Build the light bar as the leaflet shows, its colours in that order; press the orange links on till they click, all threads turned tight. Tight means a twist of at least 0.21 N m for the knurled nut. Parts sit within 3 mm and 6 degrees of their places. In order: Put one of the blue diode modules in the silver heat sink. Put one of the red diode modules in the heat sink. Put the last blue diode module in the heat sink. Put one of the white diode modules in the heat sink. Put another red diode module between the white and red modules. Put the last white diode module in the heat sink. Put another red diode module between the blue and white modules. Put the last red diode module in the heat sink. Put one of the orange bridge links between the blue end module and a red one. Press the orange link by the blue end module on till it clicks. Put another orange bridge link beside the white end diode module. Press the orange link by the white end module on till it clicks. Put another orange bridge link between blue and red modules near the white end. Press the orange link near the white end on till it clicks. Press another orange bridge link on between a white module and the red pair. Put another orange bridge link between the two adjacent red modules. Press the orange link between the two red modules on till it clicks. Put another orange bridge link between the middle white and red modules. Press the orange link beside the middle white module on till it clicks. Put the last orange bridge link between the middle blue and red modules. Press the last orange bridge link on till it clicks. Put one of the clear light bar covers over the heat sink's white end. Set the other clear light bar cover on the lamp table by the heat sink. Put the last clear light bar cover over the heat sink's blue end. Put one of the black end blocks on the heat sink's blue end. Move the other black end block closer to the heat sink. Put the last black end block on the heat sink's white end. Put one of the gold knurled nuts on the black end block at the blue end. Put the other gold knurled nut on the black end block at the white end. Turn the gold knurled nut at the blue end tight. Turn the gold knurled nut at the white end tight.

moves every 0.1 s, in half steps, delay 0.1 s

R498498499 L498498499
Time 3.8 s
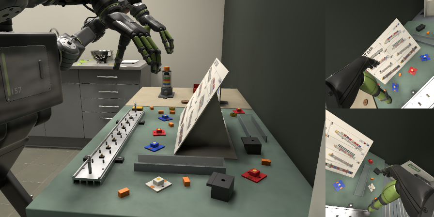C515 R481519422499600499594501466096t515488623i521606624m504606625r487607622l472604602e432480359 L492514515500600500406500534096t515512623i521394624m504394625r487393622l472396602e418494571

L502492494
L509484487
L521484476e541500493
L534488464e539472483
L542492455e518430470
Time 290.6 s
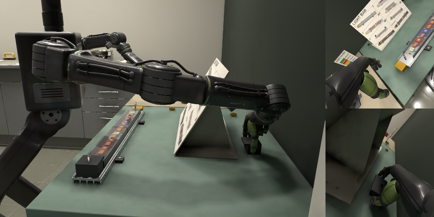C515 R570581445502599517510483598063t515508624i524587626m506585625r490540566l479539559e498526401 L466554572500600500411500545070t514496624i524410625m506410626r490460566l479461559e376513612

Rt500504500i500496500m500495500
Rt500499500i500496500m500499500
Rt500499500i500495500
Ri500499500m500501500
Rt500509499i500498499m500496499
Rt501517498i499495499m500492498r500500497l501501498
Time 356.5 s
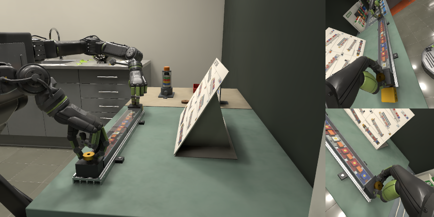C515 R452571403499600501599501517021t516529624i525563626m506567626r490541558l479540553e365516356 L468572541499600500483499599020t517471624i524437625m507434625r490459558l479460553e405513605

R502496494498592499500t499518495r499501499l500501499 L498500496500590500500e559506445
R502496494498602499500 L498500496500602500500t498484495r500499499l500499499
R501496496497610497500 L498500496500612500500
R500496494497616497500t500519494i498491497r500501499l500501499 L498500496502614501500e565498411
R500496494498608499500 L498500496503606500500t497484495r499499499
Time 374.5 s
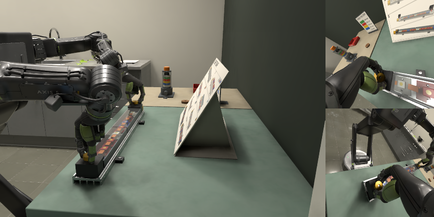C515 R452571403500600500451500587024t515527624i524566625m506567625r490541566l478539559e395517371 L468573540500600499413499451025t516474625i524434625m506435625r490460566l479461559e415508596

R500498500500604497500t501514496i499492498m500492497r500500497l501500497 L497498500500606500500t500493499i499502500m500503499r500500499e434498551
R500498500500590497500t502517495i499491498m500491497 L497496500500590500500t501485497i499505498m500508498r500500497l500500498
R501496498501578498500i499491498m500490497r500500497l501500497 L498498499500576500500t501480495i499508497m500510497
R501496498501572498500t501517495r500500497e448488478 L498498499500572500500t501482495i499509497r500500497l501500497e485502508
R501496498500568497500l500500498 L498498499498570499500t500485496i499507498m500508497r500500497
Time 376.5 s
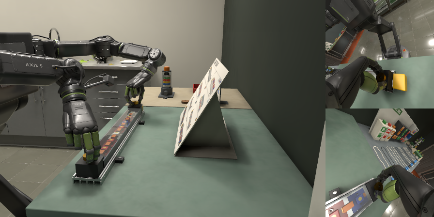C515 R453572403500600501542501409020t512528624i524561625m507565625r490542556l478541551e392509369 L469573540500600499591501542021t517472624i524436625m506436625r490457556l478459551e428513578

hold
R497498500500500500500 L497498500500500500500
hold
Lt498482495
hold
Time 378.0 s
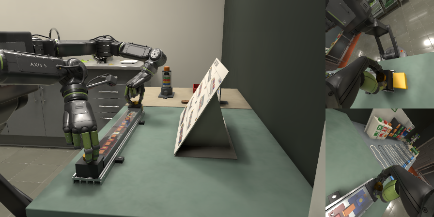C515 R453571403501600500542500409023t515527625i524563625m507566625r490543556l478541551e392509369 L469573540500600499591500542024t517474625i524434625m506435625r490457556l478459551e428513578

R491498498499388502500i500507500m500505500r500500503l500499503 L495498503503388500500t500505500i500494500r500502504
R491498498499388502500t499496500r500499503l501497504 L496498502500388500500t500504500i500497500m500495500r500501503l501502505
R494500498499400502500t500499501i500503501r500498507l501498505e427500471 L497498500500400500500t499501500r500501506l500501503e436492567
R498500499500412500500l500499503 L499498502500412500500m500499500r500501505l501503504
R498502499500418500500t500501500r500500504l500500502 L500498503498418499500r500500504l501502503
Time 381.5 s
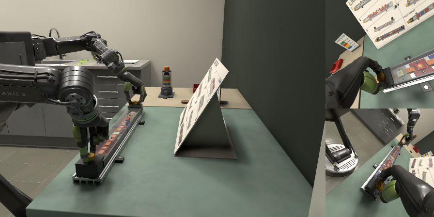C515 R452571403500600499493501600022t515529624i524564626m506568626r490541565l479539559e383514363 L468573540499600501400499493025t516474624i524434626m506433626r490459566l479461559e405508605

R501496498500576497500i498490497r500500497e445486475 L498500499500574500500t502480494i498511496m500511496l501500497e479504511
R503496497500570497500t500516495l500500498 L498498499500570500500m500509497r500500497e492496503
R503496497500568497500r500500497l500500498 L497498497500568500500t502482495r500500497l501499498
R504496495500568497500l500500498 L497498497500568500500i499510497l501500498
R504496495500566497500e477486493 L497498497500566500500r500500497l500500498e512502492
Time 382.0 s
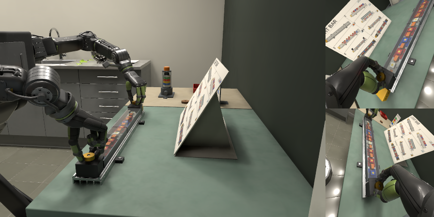C515 R451571403499600500567501574020t516530624i524563625m506566625r490541561l479540555e369512357 L468573541500600501426499567021t515471624i524435625m507435625r490459562l479460556e400508609

R502496494498568496500t499516495r500501497l500501498 L497498497497568500500t501487496i499508498m499506498l500500498
R502496494498568496500 L495498496499568502500r500499497l500500498
R502496494500568497500e507490504 L495498496500568500500l500499498
R502494494498574499500t498517495r500501499l500501498 L497498497500574500500r500499498l500499498
R502494494497580497500 L497498497500578500500t503484496r500499498e551504457
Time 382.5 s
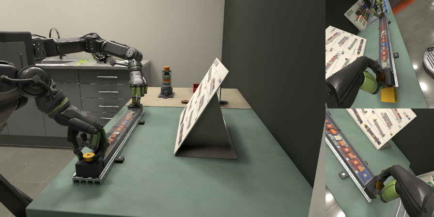C515 R452572404499600501598501520020t516529624i524562625m506566625r490541557l478541552e366509356 L469573541500600500480500598021t514472624i524435625m506436625r490459558l479460553e407510604

R502494494498586496500 L496498499500584500500t503482495i498509498m500507498l500499499
R502494494500596497500i499492498r499501499e570488529 L496500499500596500500t503480494i498510497m500508497r500499499
R502494494498610499500 L496500499500610500500r499499499
R502494494497616497500 L496500499501614498500e562504414
R500494494497610497500e589496556 L496500499501606498500t502480494
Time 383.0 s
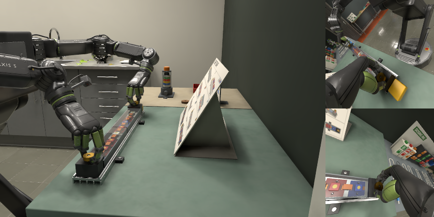C515 R452572404499600501579502439020t515529624i524561625m506566625r490543556l478542551e381507363 L469573540500600499562500579021t515472624i523435625m506436625r490458556l478458551e422513589

R498492496496568499500 L496500499502566501500
R497494497497524500500 L496500499503524500500
Lt499480494m500506498
hold
R497498500500500500500 L496496499500500500500
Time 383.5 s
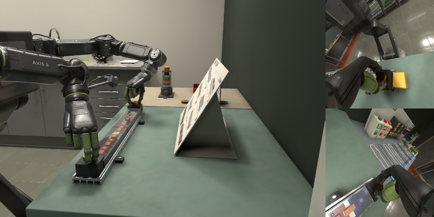C515 R453572403500600500538500408020t513529624i524561625m506566626r490543556l478542551e393506370 L469573540500600500593500538021t517472624i523435625m506437625r489457556l478458551e429512578

hold
Rt502518495
hold
Rt502515496i498494498m500492497 Lt499483495i499508498m500505498
R497496497t501506498i499498499m500496499 L496498499t499493498i500503499m500502499
R497494495498498499500t500499500i500501500m500501500 L497500500503496500500t500501500i500499500m500499500
R497494495497462500500t500497500i500502500m500503500 L497500500503460500500t500503500i500497500m500497500
R498496496499416502500t499496500i500504500m500505500 L497500500503414500500t500504500i500495500m500495500
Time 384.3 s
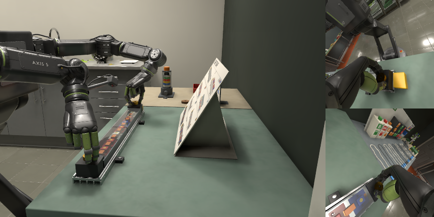C515 R453572403500600500539500408022t514528624i524562625m506567626r490543556l478542551e393506370 L469573540500600499592501538023t516473624i524435625m506436625r489457556l478458551e429512578

R496496499499392502500t500494500i500510500m500505500r500499504l500499503e411502446 L496500502503390500500t500506500i500494500m500493500r500500503l500501501e449496583
R494496498500384500500t500495500 L496500505501382498500m500494500r500501504l501502505
R496498499500394500500r501497504l501498506e412504460 L497498503498394499500i500497500r500502507l500501504
R498498499501408498500t501500500r500499505l501499503 L502498501498408499500t499500500l500501503e440492559
R498498499500418500500r500499505 L502498501500418500500t500499500r500499503l500500502
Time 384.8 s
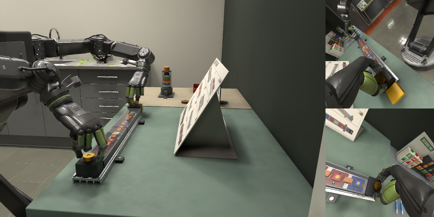C515 R452571403499600499597500475037t514520624i524572626m506573626r490541560l478540554e372507359 L468573540499600501525500597036t515480624i524428625m506428625r490459561l478460555e415512597

R498498499500426500500r500500504l500500502 L500498500498424499500r500500502
R498500499502430501500t500501500 L499498502498430499500t500499500r500500502l501500502e457482531
R498498499501434498500r500500502 L497498503500434500500r500501502
R497498497501434498500r500500501l500500502 L499498502501436498500l501500502
R497498500500436500500 L497498500501436498500
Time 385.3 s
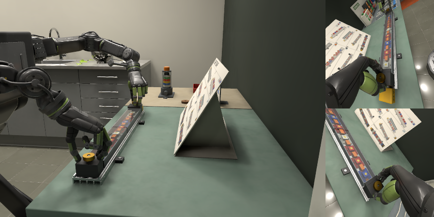C515 R452571403500600500590500544036t515521624i524573626m506573626r490540565l478540558e365508356 L469573540499600500456500590036t515479624i524428625m506428625r490459565l478460558e403508607

R499498502500436500500l501500501 L497500500500436500500
R497498503500434500500 L499498502499434502500l500501501e492500506
R497498500502430501500 L500498500500430500500e499520504
R497498500502426501500 L500498500500426497500e511530496
R497498500500422500500 L502498501498420499500
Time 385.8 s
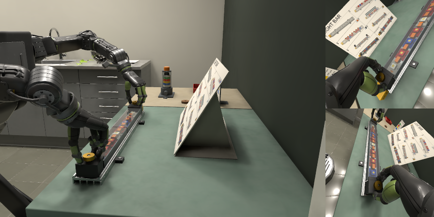C515 R452571403500600500554500584036t515521624i524573626m506573626r490540566l479540559e373511359 L468573540499600500416499553036t515479624i524428625m506428625r490460566l478461559e400508609

R499498502500412500500 L503498503498412499500
R497502500500402500500 L500498500500402500500e561496455
R500498500500394500500 L500498500500394500500
R498496499499388502500 L500498500500388500500e580494421
R499496502499418502500 L497498500500416500500
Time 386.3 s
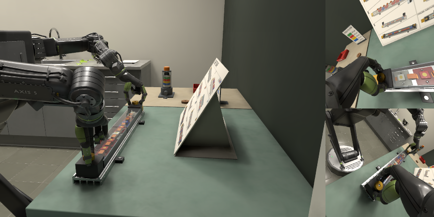C515 R452571402501600501463499593036t515521624i524573626m506573626r490540566l479540559e393513369 L468573540500600499407499463036t515479624i524428625m506428625r490460566l478461560e412510599

R499496502499462502500 L496496502503460500500
hold
L497498500500500500500
hold
R498498499t500501500i500498500m500498500 Lt500499500i500501500
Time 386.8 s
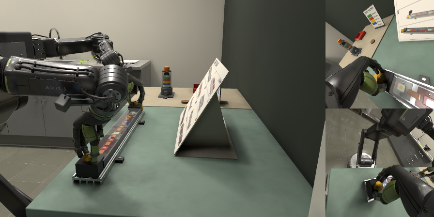C515 R452571403499600501431499572036t515521624i524573626m506573626r490540566l479540559e400514376 L468573540501600500428500431036t515479624i524428625m506428625r490460566l478461560e420509591

Rt500505500i500494500m500494500 L497498500t500495500i500505500m500504500
R497498500498502499500 L496498499500502500500
Rt500504500i500494500m500494500 L496498499t500496500i500505500m500504500
R497496500500504500500t500504500i500494500m500494500 L497498500500502500500t500496500i500505500m500504500
R497498500500534500500t500504500i500494500m500499499e482496484 L497498500500532500500t500496500i500505500m500504500
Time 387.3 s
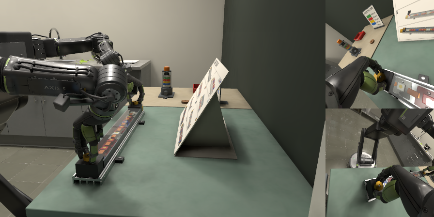C515 R452571402500600500432500573026t515526624i524566626m506567626r490540566l479540559e400514376 L468573540501600500427500432027t515474624i524433625m506432625r490460566l478461560e419509591

R497500500497578497500t500501500i499498500m500497499 L497498500502578501500t500499500i500499500m500504500
R497498500497604497500t501507498i499496498m500494497r500500499l500500499 L497498500502604501500t500495498i499502499m500501499
R498498499500610497500t501513496i498493497m500489496r500500497l500500497e415494442 L497498500502612501500t500488497i499506498m500504498r500500497l501499498e428502562
R501498498500604497500t502517495i498491497m500488496 L497498500500604500500t501482495i499510497m500507497e438494547
R501498498501588498500r500500497l501500498 L498498499498588499500i499511497r500500497l501499497
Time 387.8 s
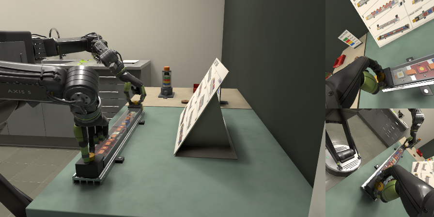C515 R452571403500600499495501600021t515529624i524563625m506567626r490540565l479540558e385512364 L468573540499600501400499495023t516472624i524433625m506434625r490460565l478461559e406509604

R501496498501580498500r500500497l501501498 L497498497500578500500m500508497r500500497
R503496497500576497500t500515495m499489496l501501498e448484481 L497498497500574500500t500487496i498510498m500507498l501500498
R501496496500572497500r500500497l500500498 L497498497500570500500t500489497i499509498m500506498r500500497l500500498
R501496496500570497500r500500497l500500498 L497498497500570500500t501486496l500500498
R502496494500568497500 L495500496500570500500t502484495i499510497m500507497r500499497l500500498e514498491
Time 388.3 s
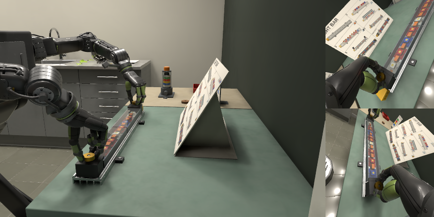C515 R452571403499600499564501576020t517530624i524563625m506566626r490540561l479540554e370509358 L468573541500600501423499564021t515471624i524434626m506434625r490460561l479460555e399509609

R502496494500568497500t499515495r500501498l500501498e483488495 L495498496499568502500t502486496i499509498m500506498r500499497l500499498
R501496496500568497500 L495498496499568502500t502484495i498509497m500507497l500499498
R502496494498570499500e504500501 L495498496500570500500t502483495i498510497r500499498l500499498
R501496493498574499500t498516495r499501499l500501499 L494498495500572500500
R501494493498578496500 L494498495502578501500r500499499l500499499
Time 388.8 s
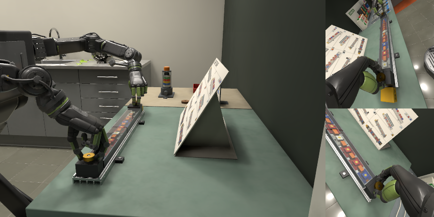C515 R452572404498600500596501529020t517529624i524563625m506565626r490541558l479541552e366508357 L469573541500600500471500596021t515471624i524435625m506435625r490459557l478459552e406510605

R501494493498582496500 L495498496502584501500
R502494494500596497500r500501499 L495500496502594501500e565508435
R502494494498608499500 L493500496501608498500
R500494494498614499500e596488552 L494500498503614500500e565502413
R500494494498614499500t499517495i499494498r500501499 L494500498502614501500
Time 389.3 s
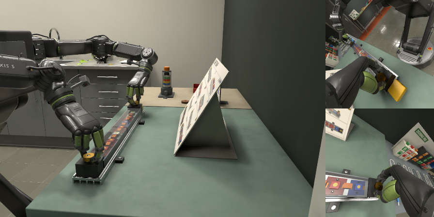C515 R452572404499600501582502442020t515528624i523562625m506565626r490542556l478542551e380507362 L469573540501600500558500582021t515472624i523435625m506436624r490458556l478458551e421513590

R498492496498578499500 L494500498502578501500
R497492497498532499500 Lt499482495m500504499r500499500
L493500499
L493500499502502501500
Lt497482494
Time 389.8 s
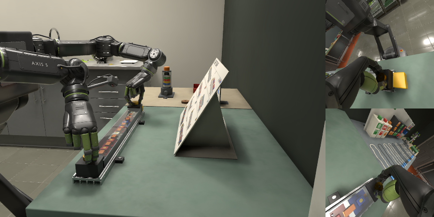C515 R453572403500600501538501407020t514528624i524561625m506565626r490543556l478542551e393507370 L469573540501600499592500539021t517472624i523435625m506437624r490457556l478458551e428513579

R497498500500500500500 L496498499500500500500
hold
hold
hold
R497496497t501516495i499495498 Lt498483495i499508498
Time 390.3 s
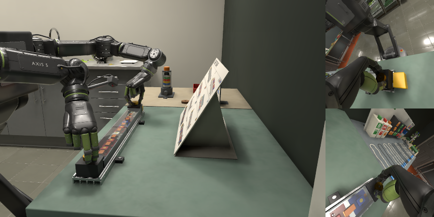C515 R453572403500600501537501407020t514528624i524562625m506565626r490543556l478542551e393507370 L469573540501600498592500539021t516472624i523435625m505436624r490457556l478458551e428513579

Rt501508498i500498499m500495498 L494498498503502500500t499492498i500504499m500502499
R495494496497492500500t500499500i500501500m500501500 L494500498504494501500t500501500i500499500m500499500
R495494496497452500500t500498500i500502500m500502500 L494500498504452501500t500502500i500497500m500497500
R497494497497408500500t499496500i500504500m500505500 L494500500503408503500t500504500i500495500m500495500
R494496498497388500500t499495500i500509501m500507500r500499502l500499502e409502447 L493500502503388503500t500504500i500494500m500493500r500501502l500501502e447498579
R494500498499386502500t499495500r500499504 L495500503502386501500t501504500m500495501r500503504
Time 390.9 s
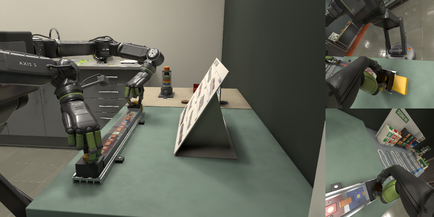C515 R453571403500600500567500426027t515524624i524564625m506568626r490543556l478542551e385507365 L469573540500600500574500568028t514476624i524433625m506434624r490457556l478458551e424514585

R497500500500396500500t500498500i500505500r500497505l501498505e423504467 L497498503500398500500i500497500m501497501r500502506l501502505
R497498500501410498500r500499506l500499503 L499498502500412500500t500501500i500498500r500501503l501501504
R498498499502418501500t501501500m500499500r500500504l501498503 L500500500500418500500t500499500m501499500r500500502l500500503
R498502499502426501500r500501503l501498503e480504496 L499500502498426499500m500499500r500500502l500500503e454488537
R497500500501432498500r500500502l501499503 L497498503498432499500l500500502
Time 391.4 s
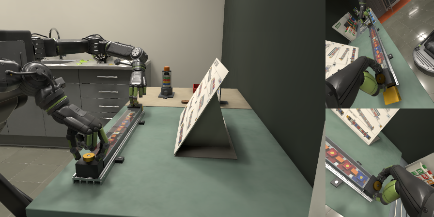C515 R452571403500600499600500502037t514520624i524572625m506573626r490540562l478540556e367508357 L468573540499600501498499600036t515480624i524428625m506429625r490460562l478460556e408512603

R496498499501434498500r500500502 L499498502500434500500r500500502e469482521
R498498499500434500500 L499498502500434500500r500500502l501500501
R500498500500434500500r500500501l500500501 L497500500500436500500r500500502
R499498502500434500500 L497500500500436500500r500500502
R496498502500434500500 L499500502500436500500l500501501e493502505
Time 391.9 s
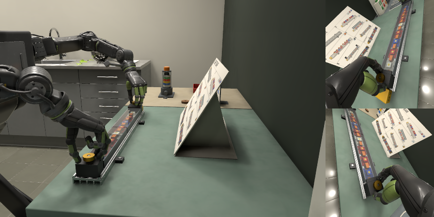C515 R452571402500600500575500566036t515521624i524572625m506572626r490541566l479539559e367510357 L468573540499600500434500575036t515479624i524427625m506428625r490460565l479460559e400508609

R496498502502430501500 L499500502500430500500e503518500
R497498503502424501500 L500498503500424500500
R499498502500422500500 L500498503498420499500
R498498499500412500500 L502498501498410499500
R498498499500400500500 L500498500498400499500
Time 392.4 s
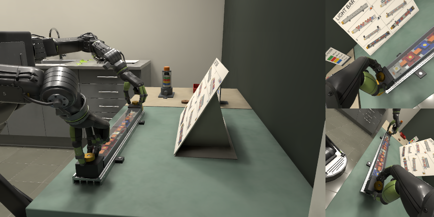C515 R452571403500600501524499597036t515521624i524572625m506572626r490541566l479539559e380513361 L468573540499600499403499525036t515479624i524427625m506428625r490460566l479461560e402510608

R499498502499392502500e590500561 L498498499500392500500e578494432
R499498502499392502500 L498498499499392502500
R500496500499426502500 L497498500500426500500
R497496500499470502500 L497498500502470501500
hold
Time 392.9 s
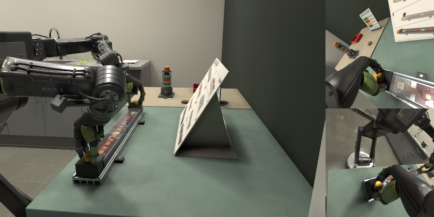C515 R452572403500600502436499577036t515521624i524572625m506572626r490541566l479539559e400514375 L468573540501600498422500437036t515479624i524427625m506427625r490460566l479461560e418510593

hold
L497498500500500500500
hold
R500500500t500505500i500496500m500494499 Lt500495500i500504500m500505500
L500498503
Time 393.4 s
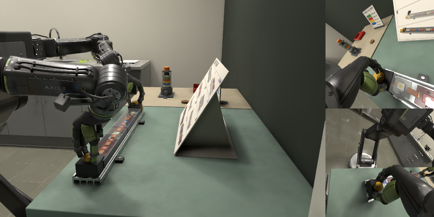C515 R452571402500600501431499572036t515521624i524572625m506572626r490541566l479539559e400514376 L468573540501600499427500432036t515479624i524427625m506427625r490460566l479461560e419510592

R497500500498502499500t500505500i500496500m500494500 L500498503500502500500i500504500m500505500
R497498500498504499500t500504500i500496500m501500500 Lt500496500i500504500m500505500
R498498499500520500500t500504500i500496500m500501500 L497498500500518500500t500496500i500504500m500505500
R500500500498558499500t500499500i500496500e464496468 L497498500500558500500t500501500i500504500m500502500e464494538
R499500502497590497500t500503499i499498500m499496499 L497498500502590501500i500504500m500499500
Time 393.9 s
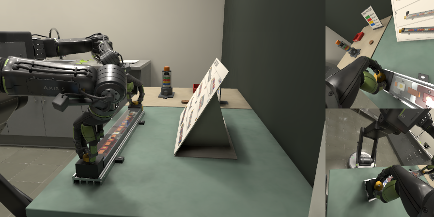C515 R452571402500600500436499577025t515527624i524566625m507569626r490541566l479539559e399514375 L468573540500600499423500436024t516473625i524434625m506435626r490460566l479461560e418510593

R497498500500604497500t501518495i498492498m499489497r500500498l500501498 L497498500503602500500t499496499i500501500m500502499
R498498499500602497500t503531488i497485494m499483493r500500497l501500497 L497500500501600498500t501480495i499508498m500510497r500500498l500500498
R500498500500594497500t504534485i498482493m499481492l501500497e426488457 L497500497500592500500t503468488i498515494m499516493r500500497l501500497e447494536
R503498500500586497500r500500497l501501497 L497500497499584502500t504464484i497520492m499518491
R501496498500578497500t503533485m500481492r500500497l501500497 L497500497499576502500r500500497l501499497
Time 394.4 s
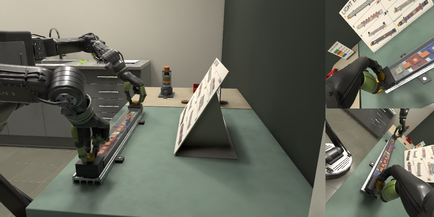C515 R452572403499600499520501598019t516531624i524564625m505566625r490541563l479539557e379513361 L468573541500600501402500519020t515470624i524434625m506436625r490460564l479461558e402509607

R501496498500572497500r500500497l500500498e454484483 L497500497499572502500i497520493m500518492r500500497
R503496497500570497500i496483494r500500497l500500498 L495500496499568502500l500500498
R503498497500568497500 L495500496500566500500r500500497l500500498
R503496497500568497500t501534484r500501497l500501498 L494500495500568500500e518502489
R503496497500568497500 L494500495500568503500r500499497l500499498e524500484
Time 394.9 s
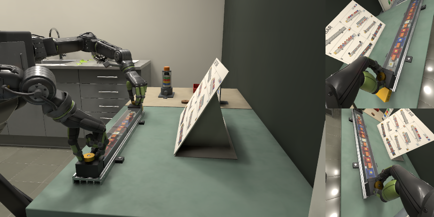C515 R452572403499600499577501563019t518531624i524564625m506566625r490540559l479539553e367509357 L469573541500600500435500576019t515470624i523434625m507436625r491460560l479460555e400509609

R503496497500570497500 L494500495500570503500
R504496495498574499500t500534484r499501499l500501499 L494500495500574503500
R504496495498576499500 L493500496500576503500r499499498l500499498
R504494495498572496500 L493500496500568503500
R504494495498564496500 L493500496500558503500
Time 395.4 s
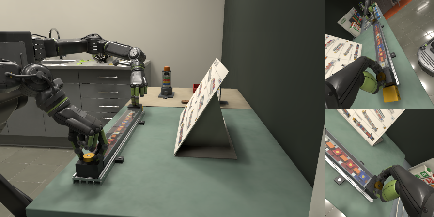C515 R452572404498600501600502509019t517530624i524563625m506565625r490542557l479541551e368508357 L469573541500600500488500599019t515470624i523434625m507436625r491459558l479459552e409512602

R504494495497560497500 L493500496500552503500r500498499e537502464
R502494494498558499500 L491500498502550501500e533496465
R502494494498558499500 L491500498502550501500
R502494494498560499500 L491500498502550501500
R502494494496560499500i498485495r500501499l500501500 L493500499502552504500
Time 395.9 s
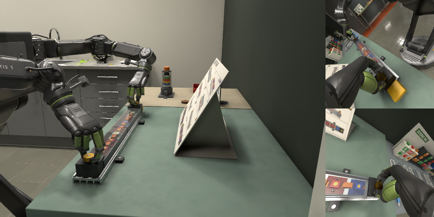C515 R452572404499600502585502447019t516530624i523562625m506565625r490542557l478541551e379508361 L469573540501600500544500590019t515470624i523435625m507437625r490457556l478459551e418513593

R502492494497558500500 L493500499502552504500
R501492496498558499500e550492533 L493500499502550501500
R500494494498558499500 L492500501502550501500
R500494494497542500500 L492500501502550501500
L492500501503550503500e519496460
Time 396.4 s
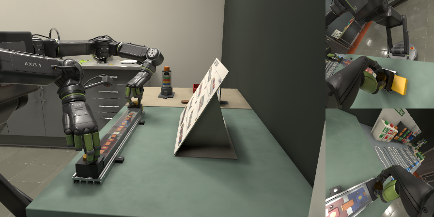C515 R452572403500600502545502411019t514529624i524561625m506565625r490543556l478542551e391507369 L469573540501600499580500560019t515471624i523435625m507437625r490457556l478459551e426513583

L493500502503536503500
hold
L493500502
Lt505464484i498518494
R497498500500500500500t505536484i497487495 L497498500500500500500
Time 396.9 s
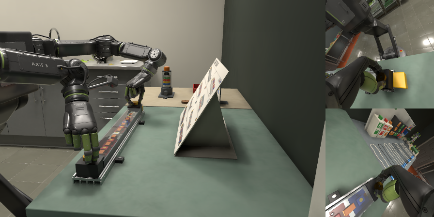C515 R452572403499600501539502408019t514529624i524561625m506566625r490543556l478542551e393508370 L469573540501600500592500539019t515471624i523435625m507437625r490457556l478459551e428513578

hold
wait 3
R497498500 L497498500
hold
hold
hold
